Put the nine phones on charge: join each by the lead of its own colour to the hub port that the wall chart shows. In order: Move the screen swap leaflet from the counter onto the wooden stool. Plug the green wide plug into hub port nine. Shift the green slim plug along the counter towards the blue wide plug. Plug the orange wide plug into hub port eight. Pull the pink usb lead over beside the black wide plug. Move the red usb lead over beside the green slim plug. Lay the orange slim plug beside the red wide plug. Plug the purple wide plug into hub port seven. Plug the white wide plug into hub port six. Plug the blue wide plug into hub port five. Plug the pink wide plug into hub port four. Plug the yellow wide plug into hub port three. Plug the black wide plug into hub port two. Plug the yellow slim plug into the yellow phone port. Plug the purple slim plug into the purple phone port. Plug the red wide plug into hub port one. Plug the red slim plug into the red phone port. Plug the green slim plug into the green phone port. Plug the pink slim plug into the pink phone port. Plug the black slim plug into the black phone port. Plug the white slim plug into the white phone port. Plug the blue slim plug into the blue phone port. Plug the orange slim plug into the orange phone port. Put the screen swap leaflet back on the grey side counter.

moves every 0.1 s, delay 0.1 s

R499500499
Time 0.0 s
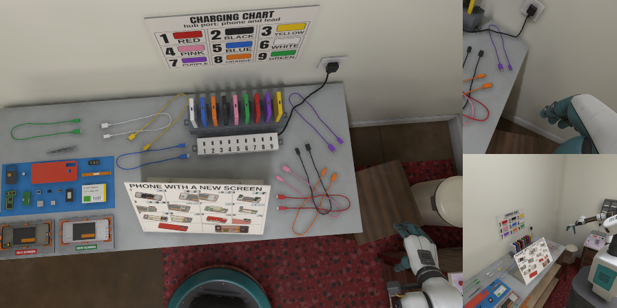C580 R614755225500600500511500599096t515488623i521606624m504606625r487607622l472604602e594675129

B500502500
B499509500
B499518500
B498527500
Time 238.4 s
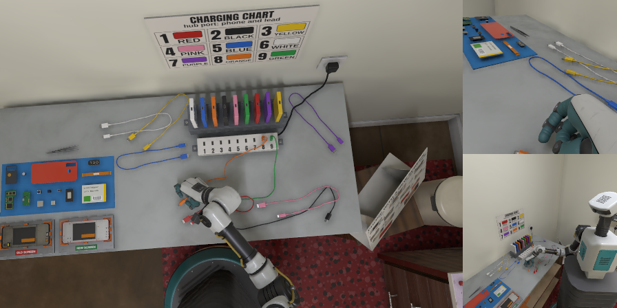C580 R456808263461587470435497576010t518528607i518563608m507544569r490541559l478541553e531769189

R500478501r500500504
R499488499m500500502r500500502l500500502
R499496499r500500502l500500502
Rm500500501r500500502
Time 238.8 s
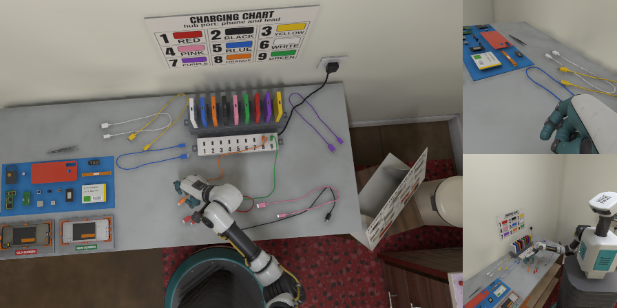C580 R457800263461587470435497576012t518528606i517566608m507543573r490540564l479539557e535767192

Rl500500502
hold
B500496498
B499487494
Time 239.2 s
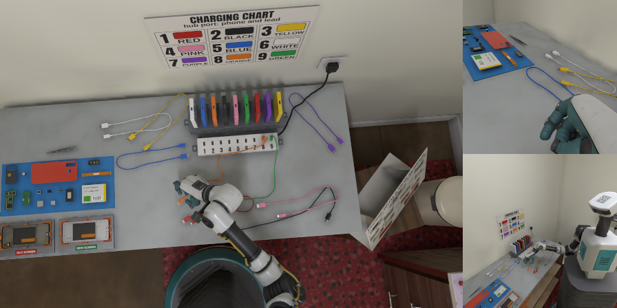C580 R457800263461587470435497576012t518528606i517566608m507544574r490540566l478539560e535767192

B497476489
B496467485
B495462483
B495462483
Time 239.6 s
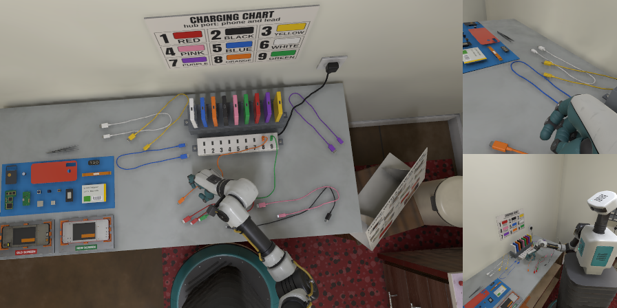C580 R471800270460587472437497578012t518528606i517566608m507544574r490540566l478539560e544767195

B496464485
B497471487
B498479490
B499490495
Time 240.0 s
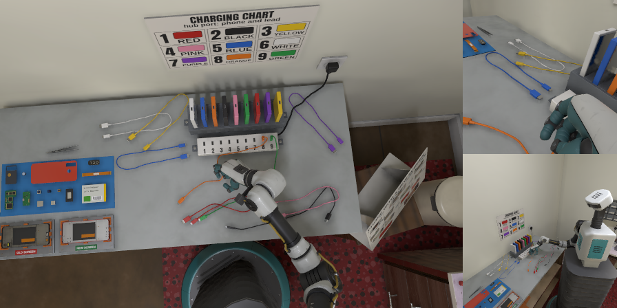C580 R491800277459587473441497581012t518528606i517566608m507544574r490540566l478539560e561767199

hold
hold
B500500500
R504500501500501500500
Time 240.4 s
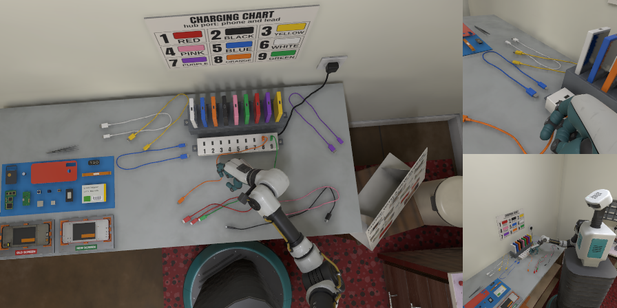C580 R492800277459587474441497581012t518528606i517566608m507544574r490540566l478539560e563767200

R513495505500505498500
R523489508501511496500
R535482512501517494500
R548479516501522493500
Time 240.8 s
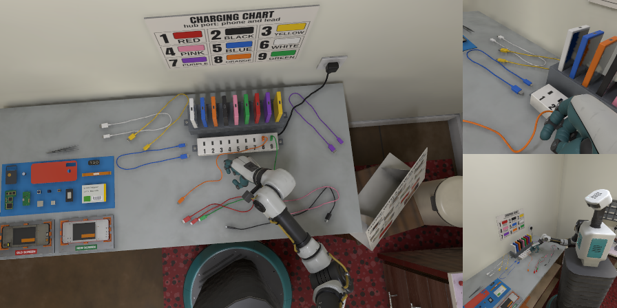C580 R499796280460589479451498587012t518528606i517566608m507544574r490540566l478539560e568766200

R559481520501526492500
R564486521501528491500
R567493521501529491500
R567499520501529491500
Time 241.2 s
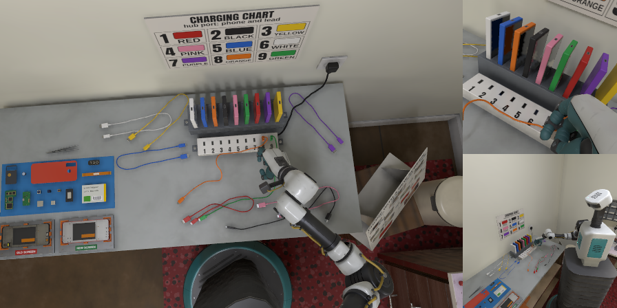C580 R525789289466594494486501599012t518528606i517566608m507544574r490540566l478539560e590752201

R569504519501529491500
R570507518501529492500
R570510516502528493500
R570511514503528494500
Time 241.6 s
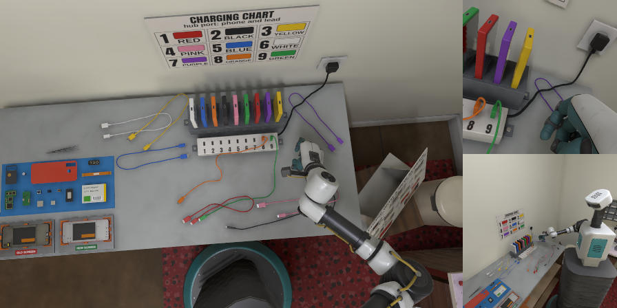C580 R558791298479597509532498595012t518528606i517566608m507544574r490540566l478539560e608728205

R570513512503529496500
R566515510504528498500
R555522507505524501500
R538528504505518503500
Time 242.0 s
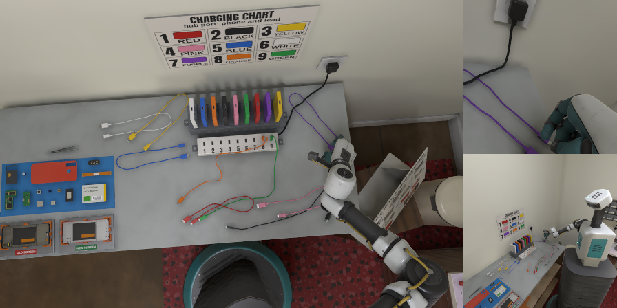C580 R584796303487597520562493578012t518528606i517566608m507544574r490540566l478539560e610722206

R517528503503511503500
R501524504
R496514503
hold
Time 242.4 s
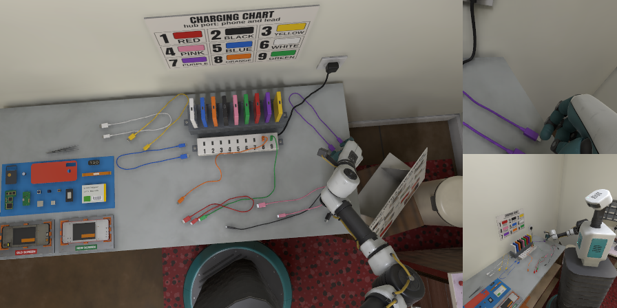C580 R590807304486596525572493569012t518528606i517566608m507544574r490540566l478539560e602740200

hold
R499501499
hold
hold
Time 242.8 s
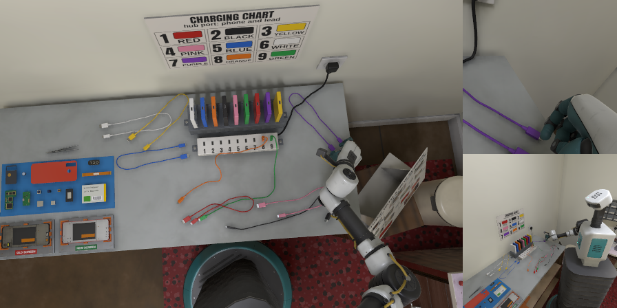C580 R590807304487596525572492569012t518528606i517566608m507544574r490540566l478539560e602740200

hold
hold
hold
hold
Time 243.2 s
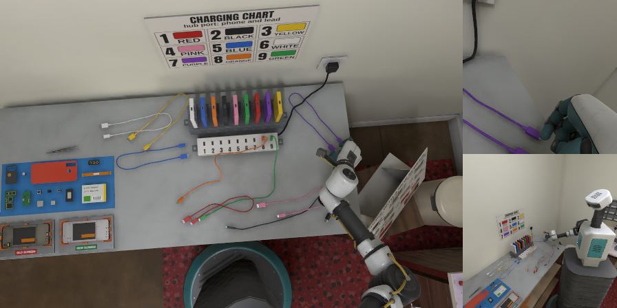C580 R590807304487596525572492569012t518528606i517566608m507544574r490540566l478539560e602741200

hold
hold
hold
hold
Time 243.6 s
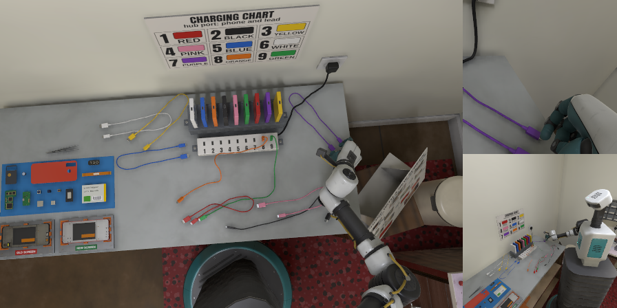C580 R590807304487596525572492569012t518528606i517566608m507544574r490540566l478539560e602741200

hold
hold
hold
hold
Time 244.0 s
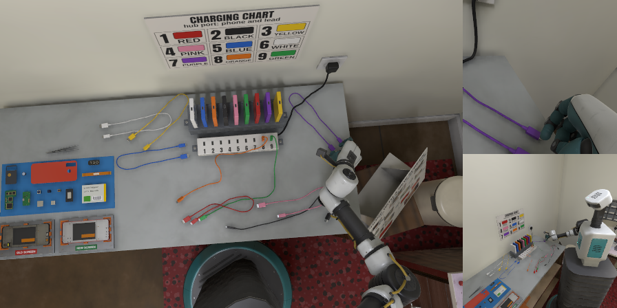C580 R590807304487596525572492569012t518528606i517566608m507544574r490540566l478539560e602741200

hold
hold
hold
hold
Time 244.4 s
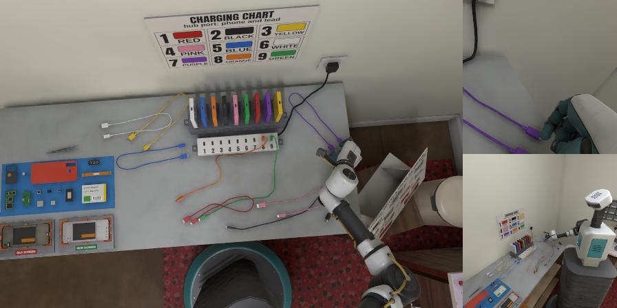C580 R590807304487596525572492569012t518528606i517566608m507544574r490540566l478539560e602740200

hold
hold
hold
hold
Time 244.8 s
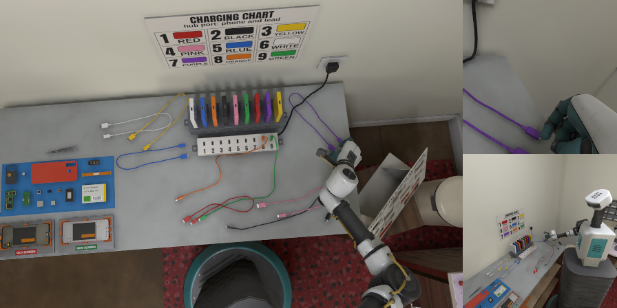C580 R590807304487596525572492569012t518528606i517566608m507544574r490540566l478539560e602740200

hold
hold
hold
hold
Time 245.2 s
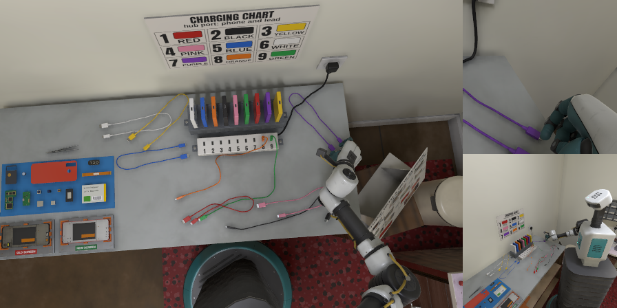C580 R590807304487596525572492569012t518528606i517566608m507544574r490540566l478539560e602740200

R499502500501500500500
R499511502502500501500
R499520504503500503500
R499523505504500503500
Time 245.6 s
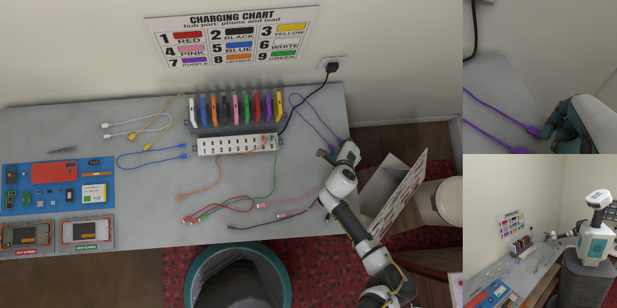C580 R590810305486595526572492569012t518528606i517566608m507544574r490540566l478539560e600742200

R498521505504500502500
R497518504
R497514504
R497510503500500500500
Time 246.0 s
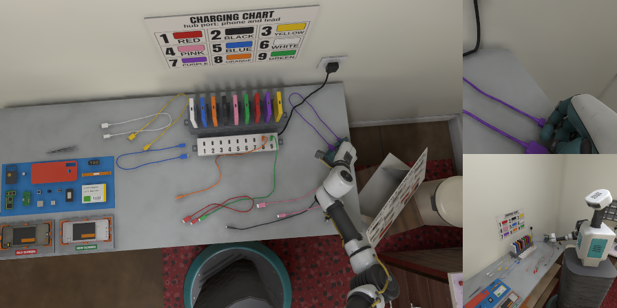C580 R590818307483594530572491569012t518528606i517566608m507544574r490540566l478539560e593751199

R498507502
R499507500
Rt500504501i501495500
hold
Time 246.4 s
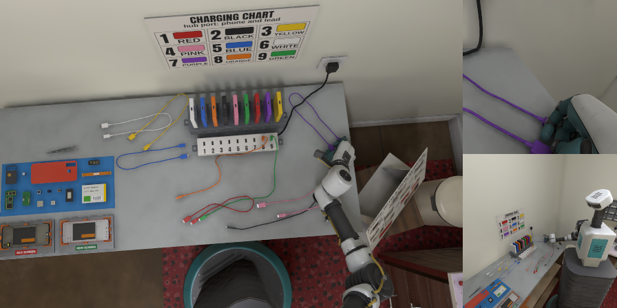C580 R589819308483594530572491569011t517529605i517566608m507544574r490540566l478539560e590753200

hold
Ri500495500
Rt500499502i499500500
Rt500501501i501496498m500500499r500500499l501500499
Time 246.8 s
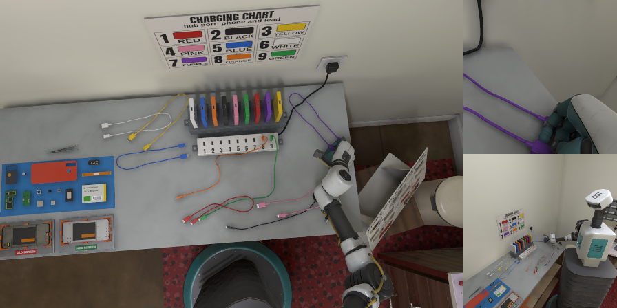C580 R589819308483594530572491569005t518532604i518561608m507544574r490540566l478539560e590753200

Rt500506498i501492495m500500497r500500497l501500497
Rt500509497i502489494
Rm500500497r500500497l501500497
Rt500510497i502487494m500500497r500500497l501500497
Rm500500497
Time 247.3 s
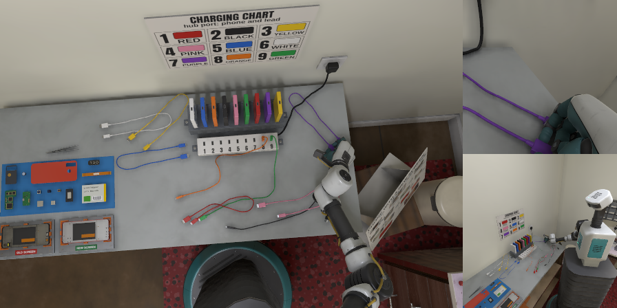C580 R589819308483594530572491569004t518533604i518560607m507544571r490540563l479539557e590753200

Rm500500497r500500497l500500498
Rm500500497r500500497l500500498
hold
Rt500510496m500500497r499501498l500501498
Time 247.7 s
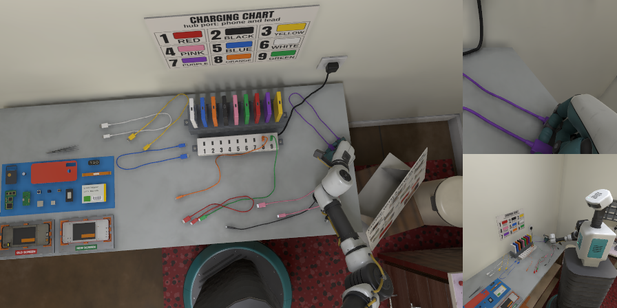C580 R589819308483594530572491569004t518533605i518560608m507544567r491540559l479539554e590753200

R500502499
R500496499
R497492493499503500500m500501498r500501499l500501499
R490489482499508500500t500508496i502489494
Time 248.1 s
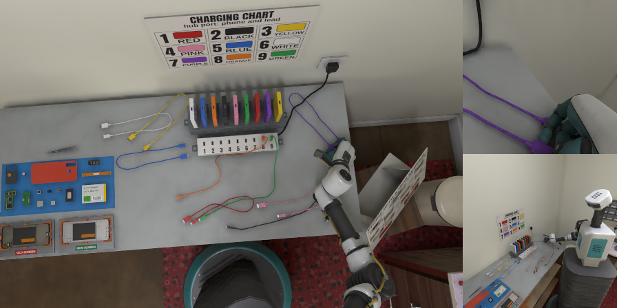C580 R589818308483594530573492568004t518533606i518560608m507544564r490541557l479540552e591752200

R483489472500513500500t500505497i502493496r500501499l500501499
R477491468500517500500t500504498r500501499l500501499
R471493466500522500500t500505497i502492496
R464497466500526500500t500507496i501491495r500501499
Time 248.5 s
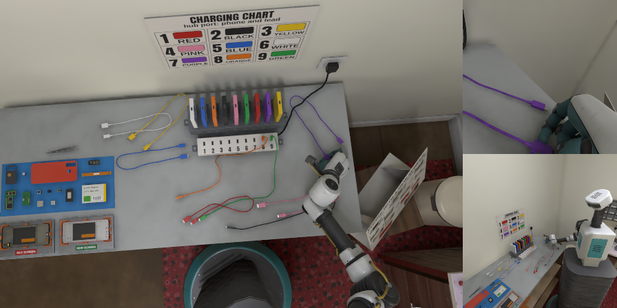C580 R582813297489594533585492552004t518533606i519560608m507545563r490542556l478542551e593752194

R461499469500526500500t500508496i501490495
R463501474499524500500t500509495i501489493
R466503479499521499500t501510495i503488493
R467506482499520500500
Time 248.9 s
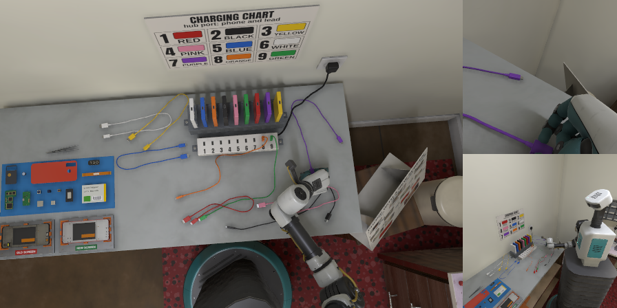C580 R568813285501594535598492518004t518533606i518560608m507545563r490543556l478542550e575766189

R468507485499518500500t501510494
R471507486500516500500t500507496i499492495
R474507488500513500500t500503498i498495497
R481508491500509500500
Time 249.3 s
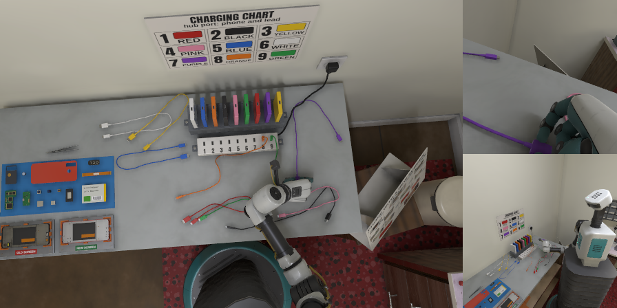C580 R554815278511594533599492491004t518534606i518560608m507545563r490543556l478542550e551773189

R486509494500506500500i501494497
R489509495500504500500
R491507496499503500500
hold
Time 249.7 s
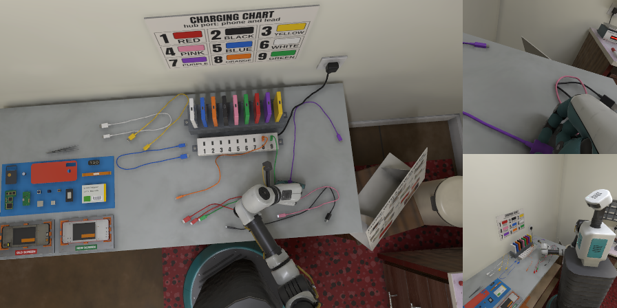C580 R550818276513594532598492485004t518533606i518560608m507545563r490543556l478542550e546774189

hold
hold
hold
hold
